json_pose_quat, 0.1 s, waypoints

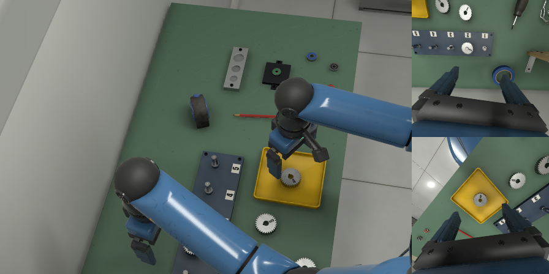R 370 -202 113, 1 0 -100, 42 91 0, 94. L 542 88 203, 0 0 -100, 0 100 0, 94. Camera 189 454 1315, 27 -46 -85, -93 -37 -9
{"right": {"position": [0.370, -0.202, 0.113], "rotation": [0.003, 0.215, 0.977, -0.001], "gripper": 0.094}, "left": {"position": [0.542, 0.088, 0.203], "rotation": [0.000, 0.000, -1.000, 0.000], "gripper": 0.094}}

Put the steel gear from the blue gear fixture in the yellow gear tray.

{"right": {"position": [0.370, -0.202, 0.117], "rotation": [0.000, 0.214, 0.977, 0.001]}, "left": {"position": [0.542, 0.088, 0.204]}}
